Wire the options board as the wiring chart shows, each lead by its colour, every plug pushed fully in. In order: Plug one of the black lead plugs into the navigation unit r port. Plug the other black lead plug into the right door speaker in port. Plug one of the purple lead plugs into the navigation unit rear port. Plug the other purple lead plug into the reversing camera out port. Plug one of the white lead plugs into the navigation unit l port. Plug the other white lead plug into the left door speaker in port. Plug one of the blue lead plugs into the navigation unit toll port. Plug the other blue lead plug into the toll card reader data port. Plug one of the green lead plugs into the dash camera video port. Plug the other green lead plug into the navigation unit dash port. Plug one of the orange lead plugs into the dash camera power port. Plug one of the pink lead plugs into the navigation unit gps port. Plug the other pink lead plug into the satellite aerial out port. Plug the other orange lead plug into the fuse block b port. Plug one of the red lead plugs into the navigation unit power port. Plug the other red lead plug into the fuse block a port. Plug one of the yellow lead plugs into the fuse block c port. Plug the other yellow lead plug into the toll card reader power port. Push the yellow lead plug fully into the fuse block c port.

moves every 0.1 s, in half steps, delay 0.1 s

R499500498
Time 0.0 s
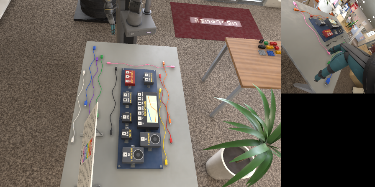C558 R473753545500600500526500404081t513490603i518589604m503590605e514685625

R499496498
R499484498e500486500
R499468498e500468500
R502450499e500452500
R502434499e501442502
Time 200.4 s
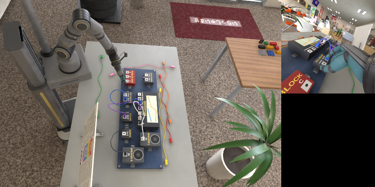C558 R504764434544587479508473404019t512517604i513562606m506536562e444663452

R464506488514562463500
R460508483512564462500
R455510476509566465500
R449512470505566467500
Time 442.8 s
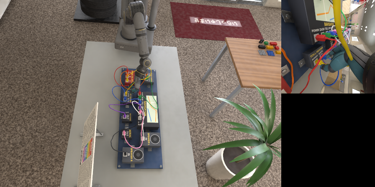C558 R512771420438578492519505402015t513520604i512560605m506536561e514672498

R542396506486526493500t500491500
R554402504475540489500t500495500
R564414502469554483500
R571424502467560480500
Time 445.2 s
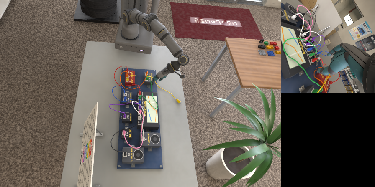C558 R552743421471596505415477453033t513508605i512571605m506536562e537689493

hold
hold
hold
R508496503488496503500t500504500i500496500
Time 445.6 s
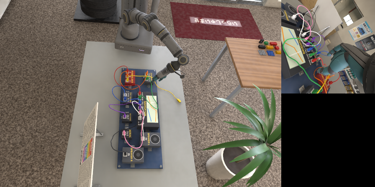C558 R552743421471596505415477453033t513508605i512571605m506536562e537689493

R523498507476492506500t500509500i500490500
R541514513458486510500t500503500i500497500
R554532518447478508500t500511499i501489499m500500498
R562550521440472503500t500503500i500496500m499500500
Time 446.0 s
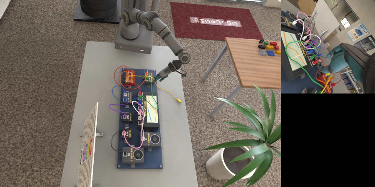C558 R556743422468594492418468453024t513514605i512564605m506536562e538687495

R564558522437466495500t500504500i500496500
R564562522438464484500t500504499i500496499m500500501
R564566520443462475500t501515496i502485496m500500498
R564566520451460463500t500501500i500498500m500501500
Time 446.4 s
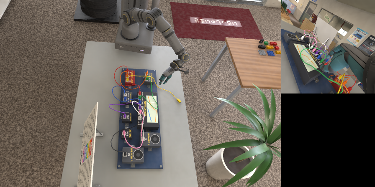C558 R566752424474586457425454453014t513520604i513557604m505536562e542684500

R563568518458460455500i499505501
R563568518467462445500t499493502i499508502
R562568516475464439500m500500501
R562568516486468434500
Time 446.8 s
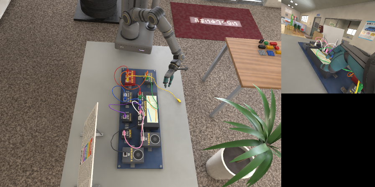C558 R576761425503577436425459447015t513520604i513558605m505537562e545684502

R561566515493472431500
R560566513500476430500
R556568512505480432500
R541572508507486447500
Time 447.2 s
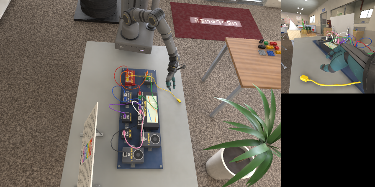C558 R587771427538566435424483438016t512519605i513559605m505537562e546686502

R527572506506490464500
R512556503
hold
hold
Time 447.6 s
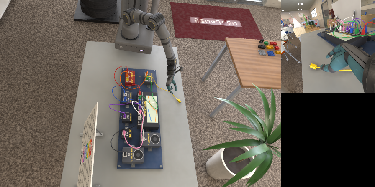C558 R592781428553559440425499434016t512519605i513559605m505537562e547691499

hold
hold
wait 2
R515510480499502498500
R533522461
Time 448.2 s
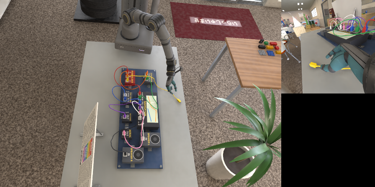C558 R592782428554559440426500433016t512519605i513559605m505537562e547692498

R548536446498504496500
R553544442
R544546452
R534544463
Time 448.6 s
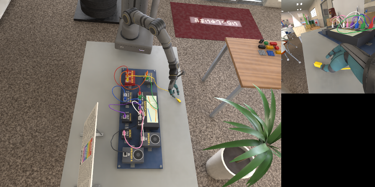C558 R598786422553558439424500435016t512519605i513559605m505537562e550701496

R519530479
hold
hold
R499502498t500504500i500498500
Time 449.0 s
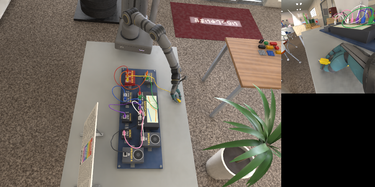C558 R602792417553558438424500435016t512519605i513559605m505537562e552710495

Rt500506500i500496500
Ri500496500
Rt500505500i500495500
Rt499505500i500495500
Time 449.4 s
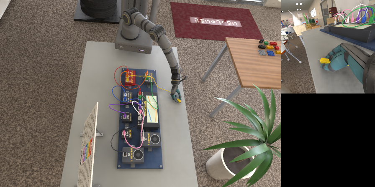C558 R603792417554558438424500435010t513523605i513556605m505537562e552711495

Rt499505500i500495500
Rt499505500i500495500
Rt499502499i500499499
Rt500511496i502490496m500500499
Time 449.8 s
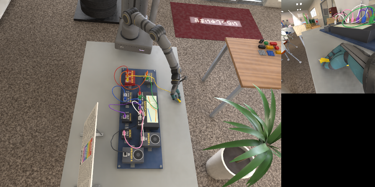C558 R602792417553558438424500435004t513527605i513552606m505537562e552711495

Rt501520492i503481492m500500497
Rt501516494i503485495
Rt500511496i502489496m500500497
Rm500500497
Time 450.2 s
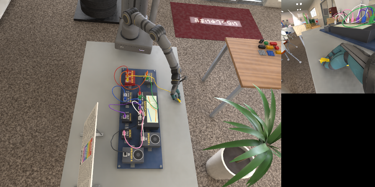C558 R603792417553558438424500435002t514529604i513550605m505537560e552711495

hold
Rm500500497
hold
hold
